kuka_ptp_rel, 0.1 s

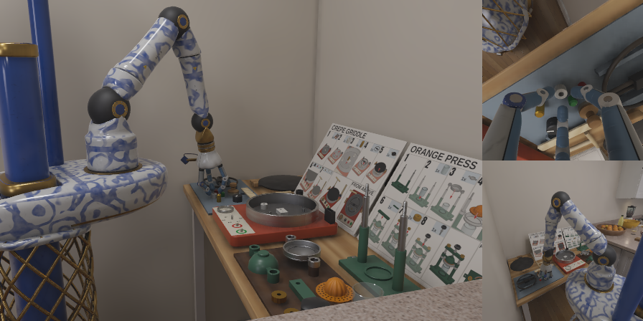R joints -11 38 -2 130 23 1 -22, 438 56 42, 18 2 -98, 97 14 18, 30, tips 0 -23 147, 20 11 147, -20 11 147. Torso joints 576. Base. Camera -349 -1110 462, 60 77 -22, 79 -62 0

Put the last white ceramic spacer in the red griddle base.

PTP_REL {A1 0.26, A2 0.65, A3 0.33, A4 -0.16, A5 -0.04, A6 -0.55, A7 0.00}
GRIP(22.9)
SET_thumb({thumb_x 0.0, thumb_y -1.4, thumb_z -1.4})
SET_middle({middle_x 0.2, middle_y 0.0, middle_z -1.4})
